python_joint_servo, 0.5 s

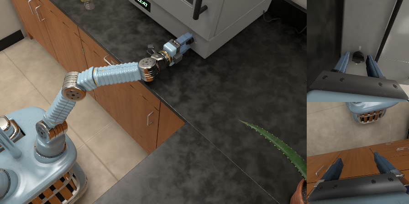R joints -45 14 -29 58 -14 115 12, 424 -202 839, 0 0 -100, 0 100 0, 94. L joints 6 10 -43 56 -84 42 -17, 339 804 971, 0 100 0, 0 0 100, 52. Torso joints 131. Camera 871 71 1915, -37 38 -85, 68 73 3
right.servo_j([-0.787, 0.245, -0.499, 1.019, -0.240, 1.999, 0.204])
right.gripper.move(0.094)
left.servo_j([0.099, 0.174, -0.744, 0.974, -1.460, 0.736, -0.305])
left.gripper.move(0.052)
torso.move(0.131)

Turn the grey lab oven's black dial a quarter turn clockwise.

left.servo_j([0.121, 0.187, -0.743, 0.951, -1.425, 0.724, -0.330])
left.gripper.move(0.012)
